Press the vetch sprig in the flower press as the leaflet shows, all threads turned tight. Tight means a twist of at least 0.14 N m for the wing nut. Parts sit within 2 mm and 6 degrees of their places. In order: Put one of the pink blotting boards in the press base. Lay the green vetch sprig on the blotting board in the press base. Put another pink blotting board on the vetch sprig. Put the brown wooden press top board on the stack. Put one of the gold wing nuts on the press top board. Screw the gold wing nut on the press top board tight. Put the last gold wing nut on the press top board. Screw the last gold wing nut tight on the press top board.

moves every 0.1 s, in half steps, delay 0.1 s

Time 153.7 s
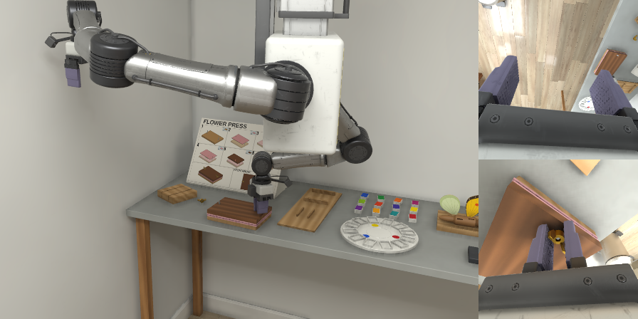C517 R523676668500600500539500408018e601609659 L396550597497600507539495592094e434525524

hold
hold
hold
R500500500500450500525e498480552
R500500500500400500500
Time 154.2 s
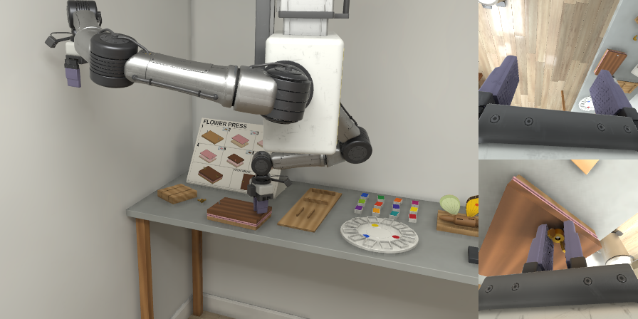C517 R523676668500600500539500408018e601609659 L396550597497600507539495592094e434525524

R500500504500382500500e477446626
R500500500498382499500
R501500498498382499500e451446614
R502500501500380500500
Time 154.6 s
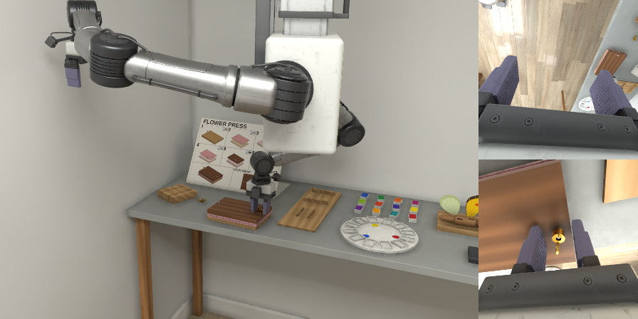C517 R522676667500600500594500465040e596599684 L396550597497600507539495592094e434525524

R503500499500382500500e435448593
R500498500498382499500
R499500502498382499500e429458568
R499500502498382499500
